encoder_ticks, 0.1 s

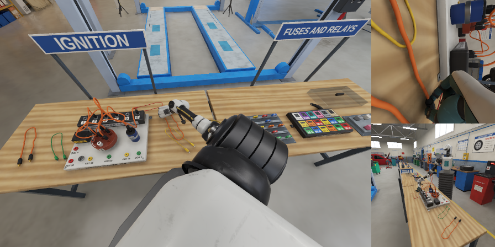R joints 11 31 70 70 -42 -110, 530 -424 13, 62 -29 -73, 43 90 0, 2, tips 15 35 124, 16 60 126, 7 44 69, -10 40 61, -21 40 55. Torso joints 445. Base. Head -52 55. Camera 35 -62 736, 35 -45 -82, -79 -61 0
2175,2398,2850,2850,1571,796,2,15,35,124,16,60,126,7,44,69,-10,40,61,-21,40,55,445,0,0,2048,1453,2675

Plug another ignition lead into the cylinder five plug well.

2162,2408,2888,2830,1564,838,0,18,59,114,20,36,115,7,44,67,-10,40,59,-21,41,53,444,0,0,2048,1453,2675
